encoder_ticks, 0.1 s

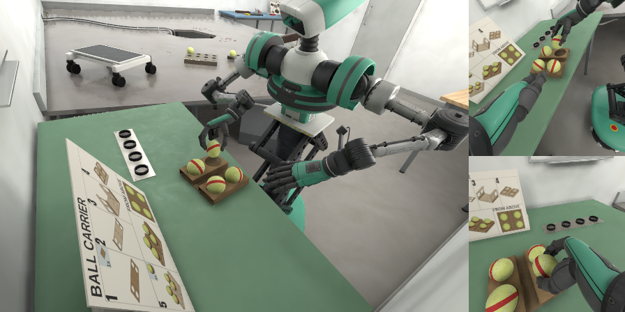R joints 39 38 -58 134 -2 -95 122, 458 -57 96, 44 45 -78, 71 -70 0, 47, tips 15 18 124, 23 79 125, 6 81 125, -11 43 56, -22 42 51. L joints 28 86 -26 116 114 -63 -26, 394 271 114, -26 -14 -96, -62 78 6, 29, tips 55 -104 74, 27 -144 96, 4 -153 102, -18 -145 98, -39 -123 85. Torso joints 229. Base. Camera 954 477 613, -60 -52 -60, -71 70 10
2493,2475,1383,3576,2029,962,3432,47,15,18,124,23,79,125,6,81,125,-11,43,56,-22,42,51,2370,3030,1755,3364,3346,1335,1747,29,55,-104,74,27,-144,96,4,-153,102,-18,-145,98,-39,-123,85,229,0,0,2048

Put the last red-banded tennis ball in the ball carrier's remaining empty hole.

2482,2479,1377,3568,2018,978,3438,32,16,33,121,23,73,124,6,73,123,-11,44,55,-22,42,51,2370,3030,1755,3365,3346,1335,1748,29,55,-104,74,27,-144,96,4,-153,102,-18,-145,98,-39,-123,85,229,0,0,2048
